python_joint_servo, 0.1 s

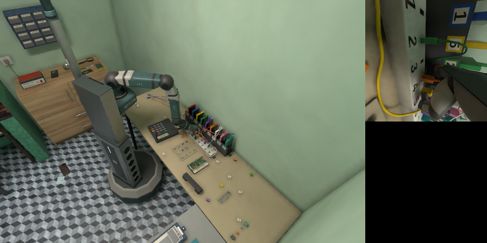R joints 63 82 93 -54 -64, 305 -534 38, -24 -72 -65, 96 -29 -2, 3, tips 17 35 107, 18 61 108, 6 45 62. Torso joints 806. Base. Camera -597 -919 1249, 59 35 -73, 53 -85 1
arm.servo_j([1.100, 1.436, 1.631, -0.935, -1.117])
arm.gripper.move(0.003)
arm.move_thumb(0.017, 0.035, 0.107)
arm.move_index(0.018, 0.061, 0.108)
arm.move_middle(0.006, 0.045, 0.062)
torso.move(0.806)
base.move(0.000, 0.000, 0.000)

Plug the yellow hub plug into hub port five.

arm.servo_j([1.103, 1.443, 1.626, -0.930, -1.123])
arm.gripper.move(0.000)
arm.move_thumb(0.021, 0.059, 0.089)
arm.move_index(0.023, 0.037, 0.092)
arm.move_middle(0.007, 0.045, 0.062)
